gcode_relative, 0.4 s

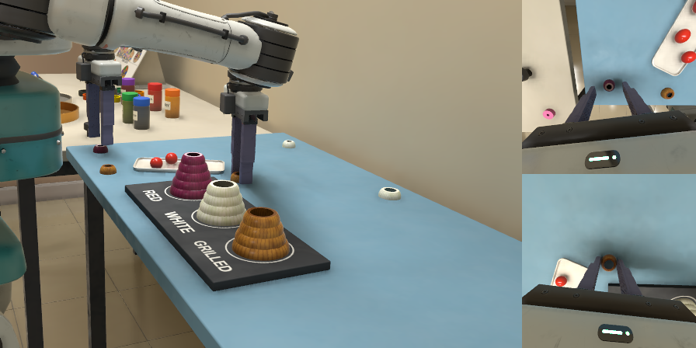R 507 -11 13, 0 0 -100, -26 -97 0, 39. L 343 298 36, 0 1 -100, 0 -100 -1, 64. Camera -146 -954 361, 57 77 -29, 81 -58 5

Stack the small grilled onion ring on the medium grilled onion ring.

T1 G91 G1 X-3.7 Y-6.1 Z25.9 A0.0 B0.0 C0.0 S37.6
